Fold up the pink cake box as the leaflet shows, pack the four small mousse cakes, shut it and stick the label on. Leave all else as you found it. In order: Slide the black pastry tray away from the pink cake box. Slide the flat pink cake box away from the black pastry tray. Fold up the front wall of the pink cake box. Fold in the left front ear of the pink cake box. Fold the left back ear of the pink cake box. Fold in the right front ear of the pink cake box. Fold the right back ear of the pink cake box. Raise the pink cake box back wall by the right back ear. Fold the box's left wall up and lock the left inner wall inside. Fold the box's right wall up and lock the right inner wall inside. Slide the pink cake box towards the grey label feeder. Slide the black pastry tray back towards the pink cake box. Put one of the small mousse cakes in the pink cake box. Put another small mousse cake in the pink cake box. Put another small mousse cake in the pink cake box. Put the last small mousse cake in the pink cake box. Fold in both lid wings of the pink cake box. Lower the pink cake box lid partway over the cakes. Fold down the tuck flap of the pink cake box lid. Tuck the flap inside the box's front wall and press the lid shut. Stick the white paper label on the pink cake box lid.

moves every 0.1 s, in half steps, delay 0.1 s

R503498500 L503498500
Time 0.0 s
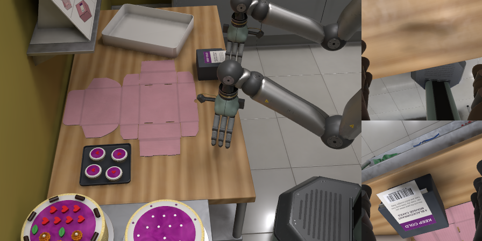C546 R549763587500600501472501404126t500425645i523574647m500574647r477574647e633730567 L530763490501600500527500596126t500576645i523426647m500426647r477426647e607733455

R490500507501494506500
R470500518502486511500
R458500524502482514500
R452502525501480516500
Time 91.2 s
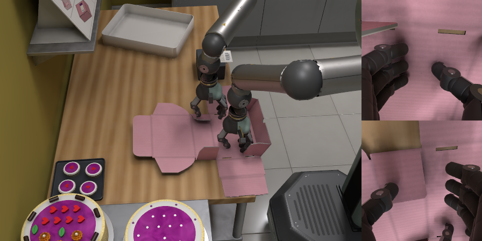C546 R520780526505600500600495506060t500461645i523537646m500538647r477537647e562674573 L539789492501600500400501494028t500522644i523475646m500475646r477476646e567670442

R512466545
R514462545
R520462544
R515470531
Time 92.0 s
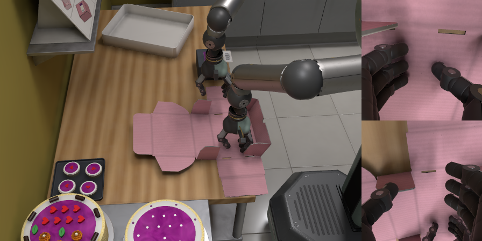C546 R525768540505600500600495506060t500460645i523537646m500538647r477537647e563665590 L539789492501600500400501494028t500522644i523475646m500475646r477476646e567670442

hold
R492500497503528500500t500503500i500498500m500497500r500498500
R486500492504556501500t500506500i500494500m500494500r500494500
R483498490504566501500t500509500i500491500m500491500r500491500e496508478
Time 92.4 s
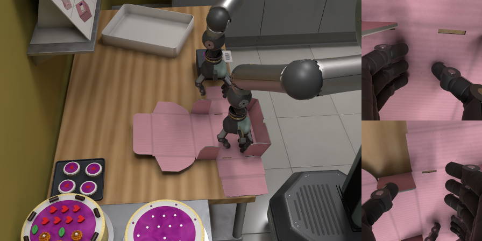C546 R524768540506600500600494498059t500461645i523537646m500537647r477537647e563666590 L539789492501600500400501494028t500522644i523475646m500476646r477476646e567670442

R481498491504566498500t500511500i500489500m500489500r500489500e496502472
R481498491504566498500t500512500i500488500m500488500r500488500e495498469
R483500493503566500500t500503499i500499500m500498500r500499500e497504473
R483500493504566501500t500511497i500495499m500495499r500495499e494502474 Le498518503
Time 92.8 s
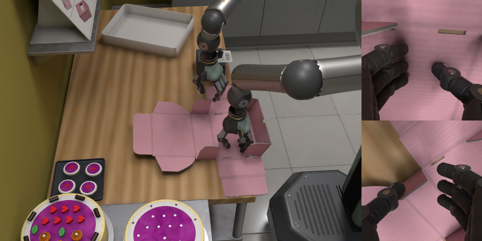C546 R520767538507600501586495450037t500471645i523525646m500526647r477526647e562666584 L539789492501600500400501494028t500522644i523475646m500475646r477476646e567669442

R482500494506566499500t500503500i500498500m500497500r500498500e496506472
R481498491504568498500t500504500i500496500m500495500r500495500e500508470
R480494490503566500500t500504500i500498500m500497500r500498500e499502474
R483502493504562501500t500513496i500493498m500493498r500493498e496506475
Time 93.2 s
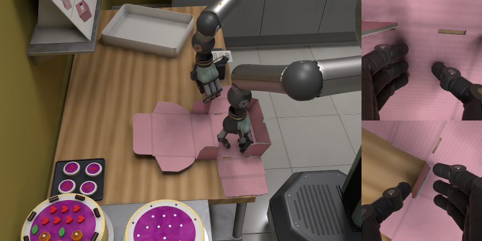C546 R516767536508600501551497414027t500477645i523522646m500522647r477522646e562667579 L539789492501600500400501494028t500522644i523475646m500476646r477476646e567670441

R486510495503556500500t500500501i500499500m500499500r500499500e500508476
R491522496503540500500t500497501i500500501e500514476
R494536498502522501500e500522483
R498546499500508500500e497530483
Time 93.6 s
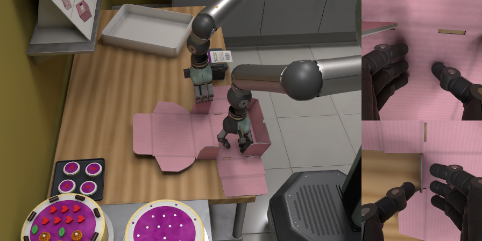C546 R513769535509600501513500401020t500481644i523519646m500518646r477519646e562669574 L539789492501600500400501494028t500522644i523475646m500475646r477476646e567670441

R499548502m500501500
R500532500
hold
hold
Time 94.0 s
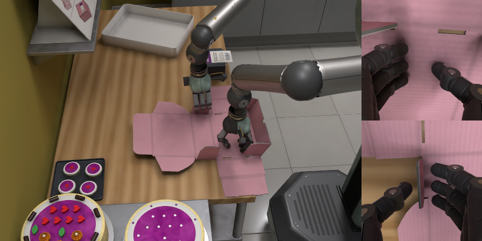C546 R513778535509600501509500400023t500479645i523520647m500520646r477520646e562674572 L539789492501600500400501494028t500522644i523475646m500475646r477476646e567670441

hold
Rt500501500i500498500m500499500r500499500
Rt500504500i500495500m500495500r500496500
Ri500495500
Rt500504500i500495500m500495500r500496500
